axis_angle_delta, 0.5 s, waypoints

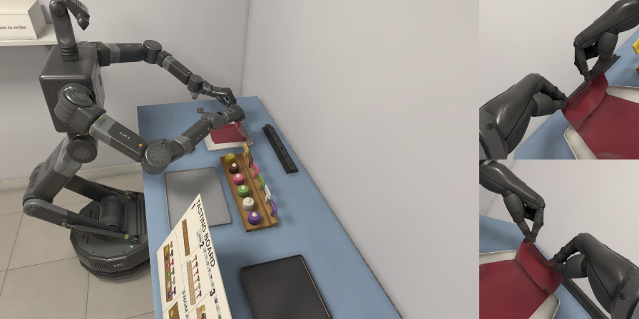R 676 -55 940, 50 35 -79, 66 44 61, 0, tips 14 41 125, 24 49 125, 7 51 126, -10 43 56, -22 42 51. L 672 47 939, 54 -27 -80, -71 36 -60, 0, tips 17 -45 125, 27 -53 126, 6 -50 127, -10 -43 56, -22 -42 51. Base. Camera 300 -1251 1770, 24 72 -66, 96 -26 7

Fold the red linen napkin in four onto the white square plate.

right position: -3.8 -0.3 -3.7; rotation: -0.56 0.69 -0.45 4.2; thumb: 0.6 3.7 -2.0; index: -0.7 -1.8 -0.9; middle: -0.3 -1.9 -1.1; ring: 0.0 0.0 0.0; little: 0.0 0.0 0.0
left position: -3.3 0.2 -3.6; rotation: 0.41 0.80 -0.44 3.9; thumb: 0.2 -3.7 -2.0; index: -0.9 2.0 -0.9; middle: -0.2 1.9 -1.2; ring: 0.0 0.0 0.0; little: 0.0 0.0 0.0
base: 0.0 0.0 0.0
